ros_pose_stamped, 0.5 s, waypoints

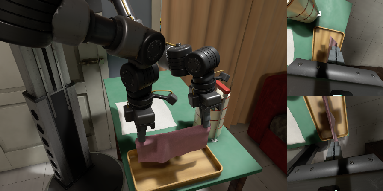R 493 -52 190, 1 -1 -100, 80 -60 1, 2. L 620 120 190, 20 0 -98, 78 -60 16, 2. Base. Camera 773 -397 625, -52 66 -54, 79 61 -1
right_pose: {position: {x: 0.4934, y: -0.0520, z: 0.1903}, orientation: {x: 0.895, y: 0.446, z: 0.002, w: 0.005}}
right_gripper: {position: 0.0019}
left_pose: {position: {x: 0.6199, y: 0.1200, z: 0.1897}, orientation: {x: 0.890, y: 0.444, z: 0.091, w: 0.044}}
left_gripper: {position: 0.0019}
base: {forward: 0.0000, left: 0.0000, turn_left: 0.000}

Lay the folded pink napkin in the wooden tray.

right_pose: {position: {x: 0.5313, y: -0.0801, z: 0.1384}, orientation: {x: 0.894, y: 0.444, z: 0.024, w: 0.047}}
right_gripper: {position: 0.0000}
left_pose: {position: {x: 0.6598, y: 0.0904, z: 0.1377}, orientation: {x: 0.891, y: 0.444, z: 0.087, w: 0.044}}
left_gripper: {position: 0.0001}
